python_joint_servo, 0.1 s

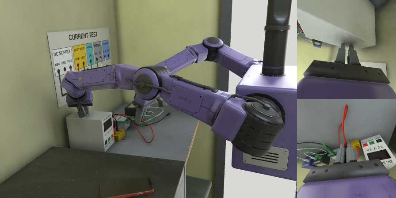R joints 116 26 65 99 66 82 -126, 559 -74 108, 39 -5 -92, 9 100 -1, 8. L joints 112 -9 -4 32 65 -66 -50, 755 47 163, 38 -58 -72, 84 54 1, 13. Torso joints 736. Base. Camera 22 838 512, 45 -85 -29, -89 -46 -5
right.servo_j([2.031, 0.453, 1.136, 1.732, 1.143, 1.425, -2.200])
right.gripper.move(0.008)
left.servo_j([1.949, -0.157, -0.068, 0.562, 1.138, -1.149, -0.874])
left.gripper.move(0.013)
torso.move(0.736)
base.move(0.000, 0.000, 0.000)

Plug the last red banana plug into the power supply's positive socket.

right.servo_j([1.940, 0.469, 1.126, 1.720, 1.138, 1.273, -2.346])
right.gripper.move(0.000)
left.servo_j([1.898, -0.160, -0.080, 0.504, 1.123, -1.174, -0.842])
left.gripper.move(0.014)
